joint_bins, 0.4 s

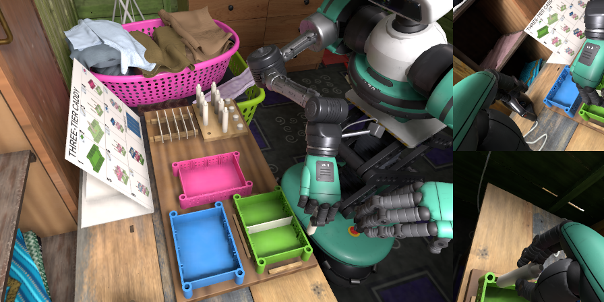R joints 92 -1 -70 87 55 -72 21, 504 223 193, 1 2 -100, 50 87 2, 10, tips 15 34 124, 23 59 125, 6 58 125, -10 43 56, -22 42 51. L joints 46 70 13 103 105 -87 -26, 519 364 360, 17 -18 -97, -67 70 -25, 96, tips 15 12 123, 21 -106 124, 4 -106 125, -12 -107 122, -28 -104 102. Torso joints 88. Base. Camera 863 449 752, -34 -61 -72, -89 45 4

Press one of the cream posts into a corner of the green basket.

133 124 115 120 131 142 133 0 128 128 128 128 128 128 128 128 128 128 128 128 128 128 128 127 128 128 128 128 128 128 255 128 128 128 128 128 128 128 128 128 128 128 128 128 128 128 128 128 128 128
